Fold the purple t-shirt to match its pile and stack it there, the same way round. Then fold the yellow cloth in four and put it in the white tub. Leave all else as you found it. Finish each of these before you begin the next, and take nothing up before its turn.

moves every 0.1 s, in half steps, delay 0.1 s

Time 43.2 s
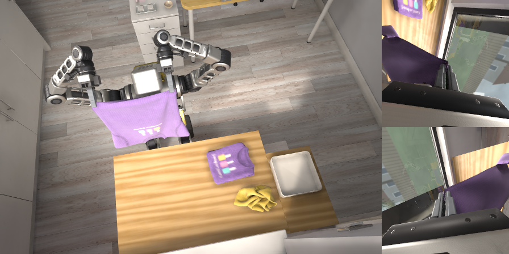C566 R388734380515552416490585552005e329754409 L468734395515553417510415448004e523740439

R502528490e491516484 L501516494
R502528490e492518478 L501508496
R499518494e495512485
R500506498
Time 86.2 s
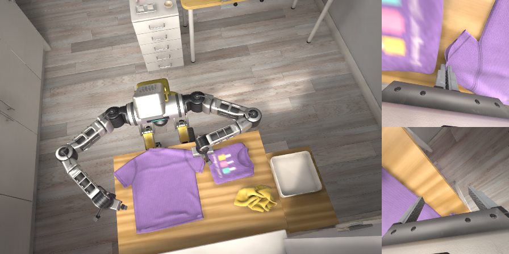C566 R383851294500600501402499521108e336796347 L499858363500600500401500483003e564801396

R502500466500484500500
R502500474498488500500
R500500486498494500500e507494495
hold
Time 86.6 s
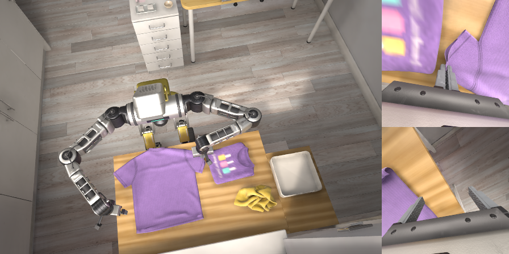C566 R384852288500600500401500512108e339795344 L499858363500600500401500483003e564801396

hold
hold
L498500500
R502500498 L498500498 B500500502
R505500497500498500500 L498500498 B500500505
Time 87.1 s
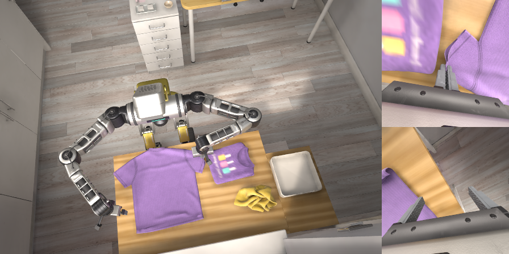C566 R384851288500600500401500512108e340795344 L499858363500600500401500483003e563801396

R511500498 L496500497 B500500508
R513500498500498500500 L495500495500502500500 B500500511
R511500496500498500500 L493500493500504500500 B500500513
R511500496500498500500 L491500492500504500500 B500500515
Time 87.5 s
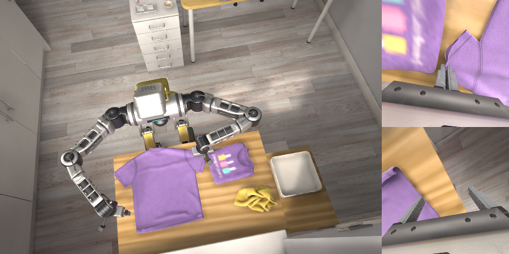C566 R390851286500600500400500508108e344795340 L500858364500600500402500481003e564801398

R509500496500498500500 L490500490500504500500 B500500517
R509500498500498500500 L488500487500506500500 B500500519
R509500498 L487500487500508500500e490492479 B500500520
R507500498500498500500 L485500486500508500500 B500500521
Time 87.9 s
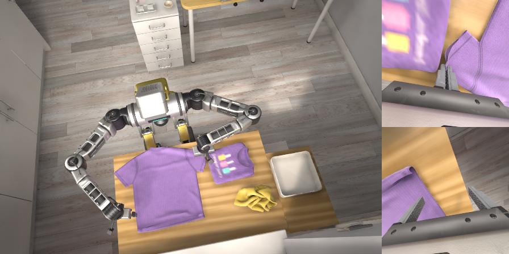C566 R399851283500600500400500501108e351795334 L501858365500600500402500480003e563800401

R505500497 L484500483500506500500 B500500522
R504500499 L483500481500508500500 B500500523
R504502499 L482500482500508500500 B500500523
L481500481500508500500 B500500523
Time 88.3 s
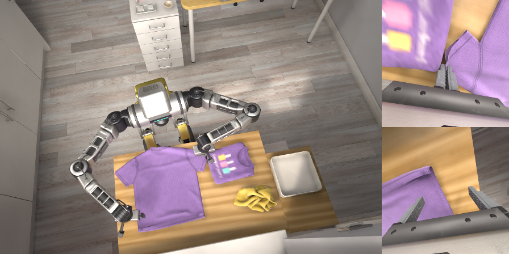C566 R410851280500600500400500493108e358795328 L502858365500600500402501479003e562800404

R500500500 L481500481500510500500 B500500522
L481500481500510500500 B500500521
R497500501 L481500482498508499500 B500500521
R496500500 L481500482497508501500 B500500520
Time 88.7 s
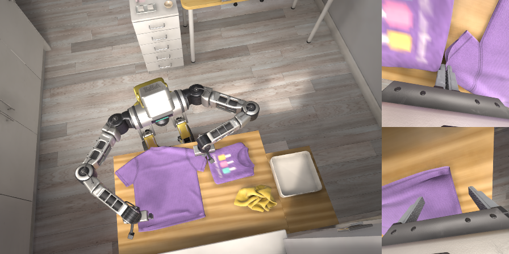C566 R420852279500600500401500486108e365795323 L502858365501600500402501479003e561799405

R496500500 L484500482499508502500 B500500518
R493500501500502500500 L484500482500508500500 B500500515
R491500500 L485500485500506500500 B500500513
R491500500500502500500 L486500487500506500500 B500500511
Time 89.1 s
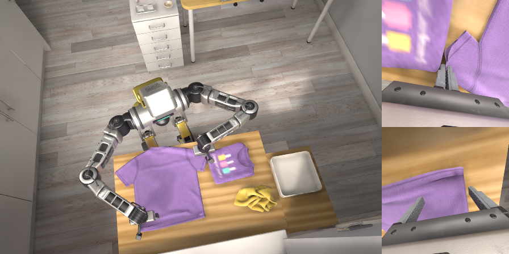C566 R427852278500600500402500482108e368795320 L501858365500600500402500480003e560800406

R491500500 L490500489500506500500 B500500509
R488500501500502500500 L491500491500504500500 B500500506
R488500501 L493500492500502500500 B500500504
R488500501500502500500 L492500494500502500500
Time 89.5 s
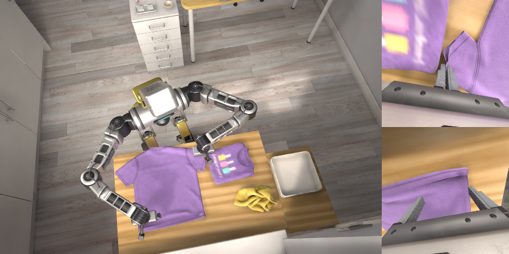C566 R428852278500600500402500481108e369796319 L500858364500600500402500481003e559800406

R490500502500502500500 L496500496500504500500
R491500500500502500500 L497500496
R496500500
L498500499
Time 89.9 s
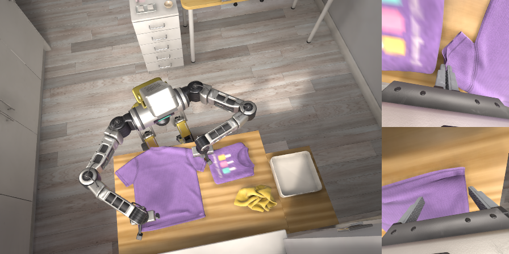C566 R426852278500600500402500482108e367796319 L499858363500600500402500483003e558800405

hold
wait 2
R503502504
R505506507
R508510511
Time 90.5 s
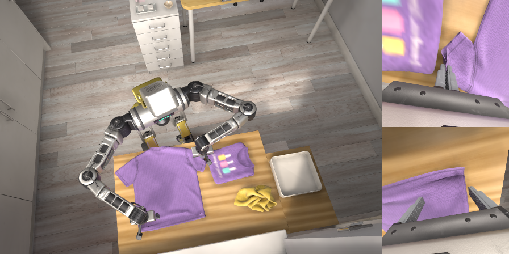C566 R427852279500600500402500482108e367796319 L499858363500600500402500483003e558800405

R510514512
R511518510
R507522508
R505528503
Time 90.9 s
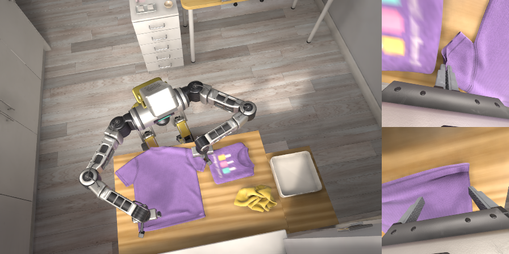C566 R429855281500600500402500482108e368797319 L499858363500600500402500483003e558800405

R504530497
R504524493
R504514488
R504508482
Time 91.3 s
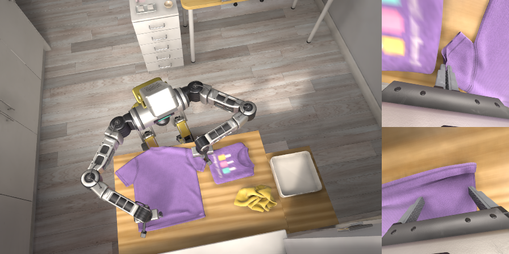C566 R429861280500600500402500482108e369799318 L499858363500600500402500483003e558800405

R504502478
R505500471
R505500467
R505500467
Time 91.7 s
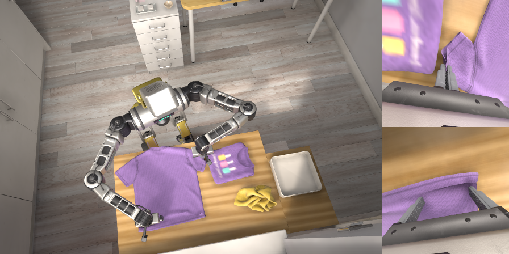C566 R431861275500600500402500482108e374800317 L499858363500600500402500483003e558800405

R505500467498500499500
R504500469
R506500470496500498500
R505500471496500500500
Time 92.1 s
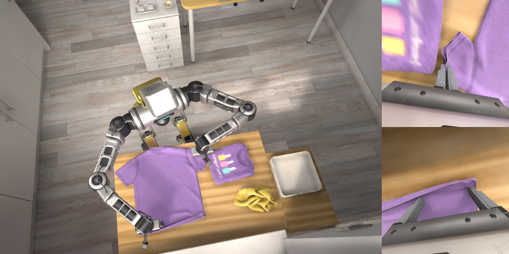C566 R432861267500600499402500482108e379801316 L499858363500600500402500483003e558800405

R505500471496500500500
R504500473496500500500
R504498475
R504498479496500498500
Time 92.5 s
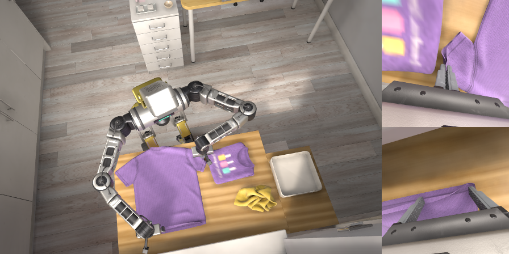C566 R433861262500600497402500482108e383801315 L499858363500600500402500483003e558800405

R504500484
R502502487
R502500492497500501500
R500500496
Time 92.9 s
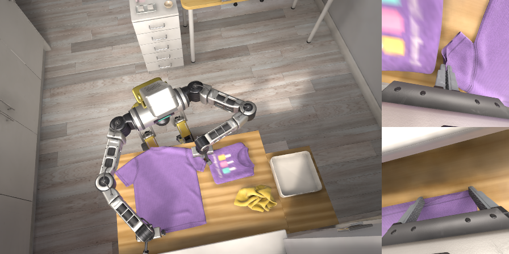C566 R433861258501600495402500482108e385801315 L499858363500600500402500483003e558800405

hold
hold
R500500500
R502498501500500500497
R503490504
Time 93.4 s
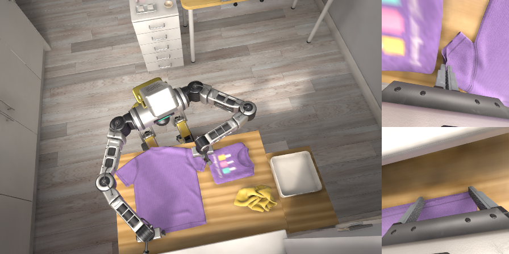C566 R433861258501600495402500482105e385801315 L499858363500600500402500483003e558800405

R507478508500500500490
R513470511498500499490
R521470513496500498496
R532478516496500498500
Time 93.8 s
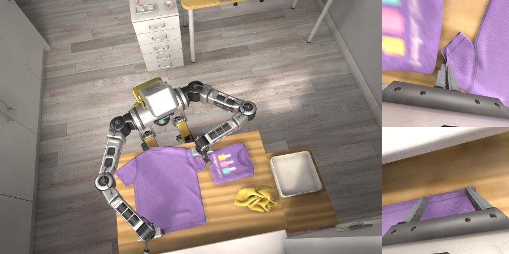C566 R436856260501600493402500482093e384799315 L499858363500600500402500483003e558800405

R543486517496500500490
R555492516494500499500
R562494515494500499492
R568494516494500499500e543488499
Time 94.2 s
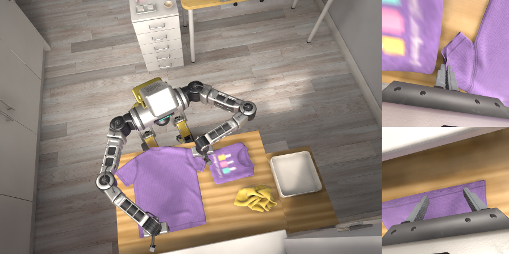C566 R448853264502599489402500482075e390797315 L499858363500600500402500483003e558800405

R572494518494500499492
R576494518495500497500
R579496517495500497492
R581498518496500500500
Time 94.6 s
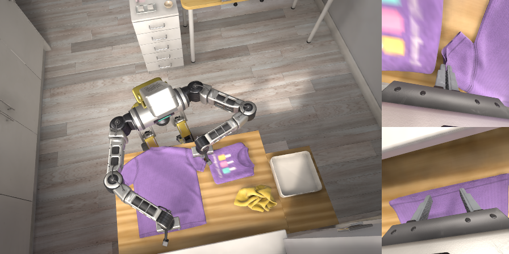C566 R462852267503599485402500482059e401796315 L499858363500600500402500483003e558800405

R581498518494500499493
R581498518494500499500
R577498516494500499493
R574500517494500499500
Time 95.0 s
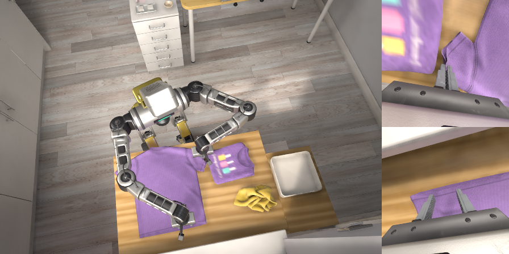C566 R479852271503598481402500482045e417796318 L499858363500600500402500483003e558800405

R572502518495500497500
R568510516495500497500
R560520514
R540528509
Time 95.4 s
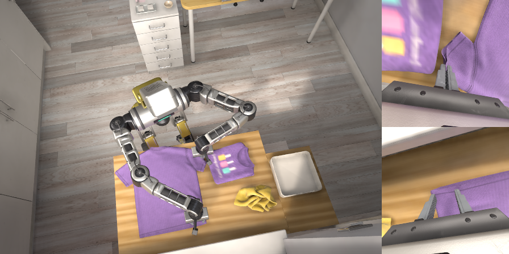C566 R495853275504597478402500483045e432799325 L499858363500600500402500483003e558800405

R519530503498500499500
R504528497
R500524500
R500514500
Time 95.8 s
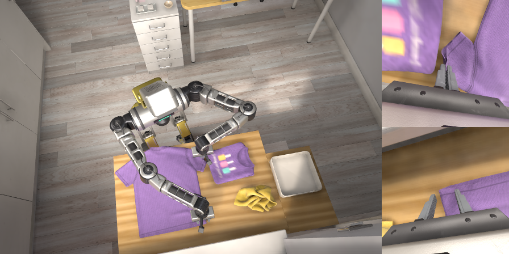C566 R498860276505597477402500483045e434803326 L499858363500600500402500483003e558800405

hold
hold
hold
R500502500
R501504498
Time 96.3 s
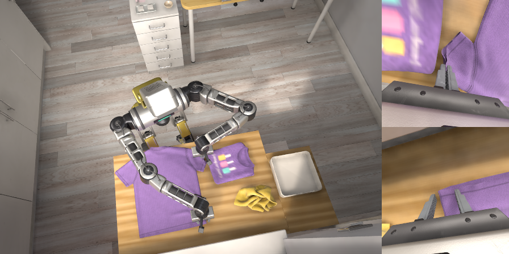C566 R498861276505597477402501483045e434803326 L499858363500600500402500483003e558800405

R501508498
R501508498
R499508497
R499510497
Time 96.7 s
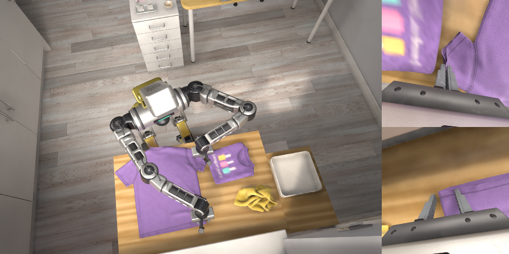C566 R499862276505597477402500483045e435804327 L499858363500600500402500483003e558800405

R499510497500500500494
hold
R501508498
hold
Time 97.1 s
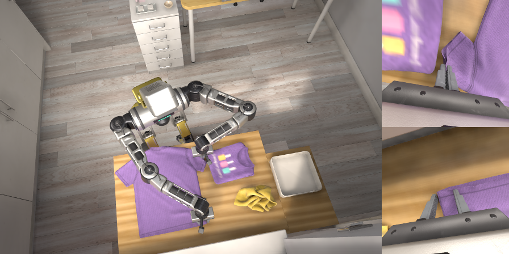C566 R498862275504597477401500483039e436804327 L499858363500600500402500483003e558800405

R500508500500500500493
hold
hold
hold
R503510499501500498490
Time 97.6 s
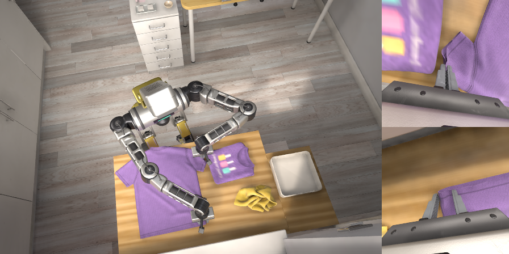C566 R498862275504597476402499483032e436804327 L499858363500600500402500483003e558800405

R503510499501500498490
R502508501501498498503
hold
R502510501500500500495
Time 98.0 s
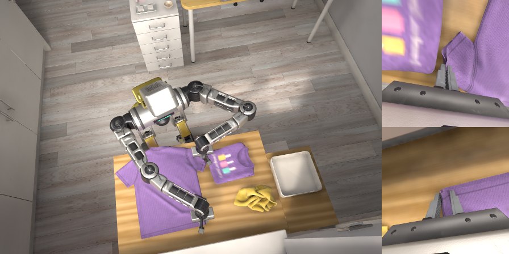C566 R498862275504597476402500482023e435804327 L499858363500600500402500483003e558800405

hold
hold
hold
hold
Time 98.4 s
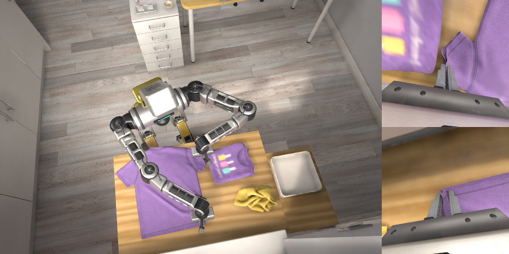C566 R498862275504597476402499482018e435804327 L499858363500600500402500483003e558800405

hold
R502510501501500498493
hold
hold
hold
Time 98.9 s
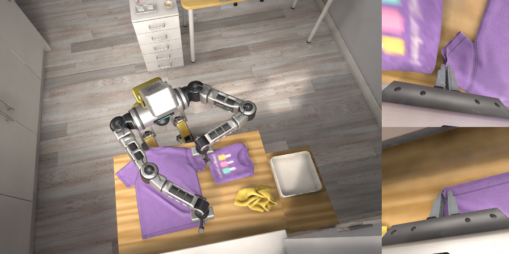C566 R498862275504597476402500482011e435804327 L499858363500600500402500483003e558800405

R502510501503500499494
R502510501503500499494
hold
hold
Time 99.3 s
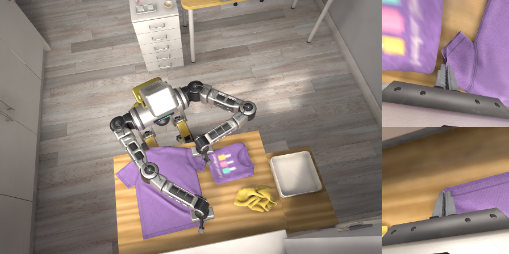C566 R498862275504597476402500483004e436804327 L499858363500600500402500483003e558800405

R502512501
hold
R502510501
hold
hold
hold
hold
hold
R502512501
hold
R502510501
hold
hold
hold
hold
R502512501
hold
R502510501
hold
hold
hold
hold
R502512501
hold
R502510501
hold
hold
hold
hold
R502512501
hold
R502510501
hold
hold
hold
hold
R502512501
hold
R502510501
hold
hold
hold
R502512501
hold
R502510501
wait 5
L500498500
R502508501501500498500 L500492500
R502506501502500496500 L499488497
R502504501503498495500 L499486497
R500502500 L496484498
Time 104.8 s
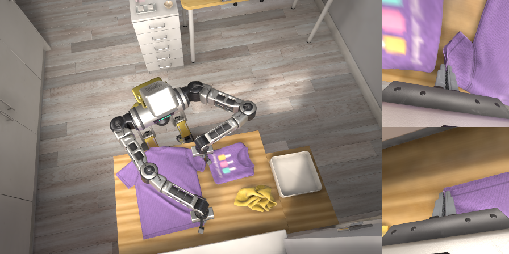C566 R498862275505597477402501482004e434804326 L499856363500600500402500483003e558799405

R500498500501500494500 L496480500500498500500
R498494499502500492500 L494478499
R496492498502500492500 L490476497
R497490501504500493500 L488474496
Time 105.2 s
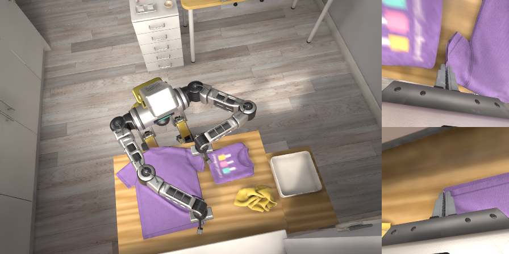C566 R498861275510597478402507482004e430803324 L498850363500600500402500482003e557796404

R497490501504498493500 L486472497502498501500
R495490497502498492500 L484472496
R495490497502500492500 L480472495
R492488498503500490500 L478472496
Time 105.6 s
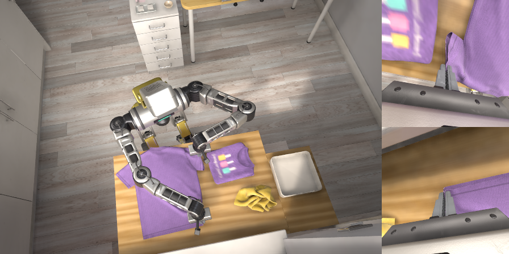C566 R497859275515597480402512481004e425802321 L495845362500600500402500481003e555793401

R491488500504498491500 L471472495500498500500
R489490499504498491500 L468474493
R490492497502500492500 L466476492
R488492496502500492500 L463480493
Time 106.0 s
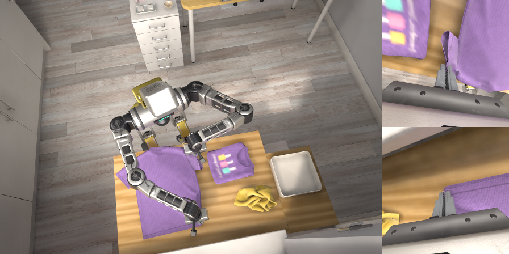C566 R495857275522596483404519481004e419801319 L488839361500600500402500480003e550789395

R487492498504498491500 L462484492
R487494498504498491500 L460486491500498500500e470480474
R486494497502500492500 L458488490
R486494497502500492500 L455490491
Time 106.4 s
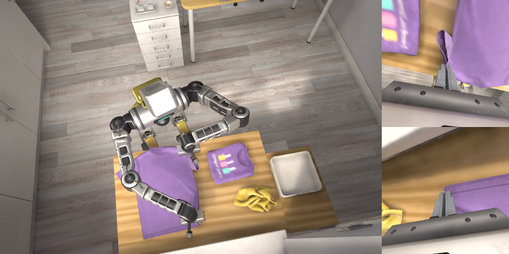C566 R492855274529595485405526481004e413801317 L478835358500600501402500479003e543785389

R486494497504498491500 L455490491
R486496497504498491500 L453492490
R486496497502500492500 L453494490499498502500
R486498497502500492500 L453498490
